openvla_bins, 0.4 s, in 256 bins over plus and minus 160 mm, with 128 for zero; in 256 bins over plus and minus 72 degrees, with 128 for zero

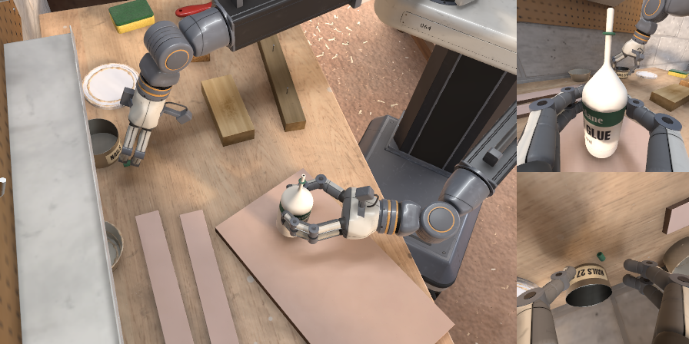R -249 -50 1015, -41 64 65, 3 72 -69, 66, tips 0 -48 146, 12 35 137, -12 35 136. L 59 58 906, -99 -12 12, 16 -82 55, 42, tips 0 32 145, 12 -27 146, -12 -28 146. Camera 1780, 5 -53 -85

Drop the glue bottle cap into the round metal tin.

128 128 128 128 128 128 69 128 140 116 128 121 127 128 120 127 128 128 128 128 128 128 53 128 128 128 128 128 128 128 128 128
